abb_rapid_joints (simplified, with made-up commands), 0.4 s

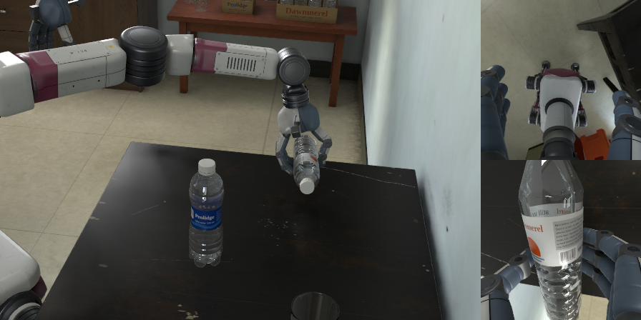R joints 105 5 -79 38 -106 72 9, 723 -540 66, 6 -21 -98, -64 74 -20, 51, tips 0 -39 145, 23 30 147, 0 30 146, -23 30 147. L joints 136 21 80 112 117 81 -4, 454 23 229, 0 0 -100, 0 -100 0, 126, tips 0 76 145, 23 -74 147, 0 -74 147, -23 -74 147. Torso joints 134. Camera -328 -1292 860, 63 57 -53, 69 -73 4
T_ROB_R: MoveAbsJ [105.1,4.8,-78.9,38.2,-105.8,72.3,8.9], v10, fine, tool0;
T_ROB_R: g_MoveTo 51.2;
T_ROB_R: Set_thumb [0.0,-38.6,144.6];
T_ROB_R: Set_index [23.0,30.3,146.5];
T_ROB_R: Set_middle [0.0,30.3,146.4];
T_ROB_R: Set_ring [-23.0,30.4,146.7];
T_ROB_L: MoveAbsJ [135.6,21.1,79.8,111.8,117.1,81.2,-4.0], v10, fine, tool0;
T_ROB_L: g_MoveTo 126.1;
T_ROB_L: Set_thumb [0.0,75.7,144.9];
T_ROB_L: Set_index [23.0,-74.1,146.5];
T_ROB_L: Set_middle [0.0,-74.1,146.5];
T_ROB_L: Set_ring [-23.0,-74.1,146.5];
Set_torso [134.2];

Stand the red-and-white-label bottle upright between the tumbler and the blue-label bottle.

T_ROB_R: MoveAbsJ [104.4,6.0,-86.3,35.0,-115.4,80.2,7.8], v200, fine, tool0;
T_ROB_R: g_MoveTo 36.7;
T_ROB_R: Set_thumb [0.0,-14.3,139.5];
T_ROB_R: Set_index [23.0,16.3,143.5];
T_ROB_R: Set_middle [0.0,16.3,143.3];
T_ROB_R: Set_ring [-23.0,16.4,143.5];
T_ROB_L: MoveAbsJ [135.5,21.2,79.8,111.9,117.1,81.1,-4.0], v10, fine, tool0;
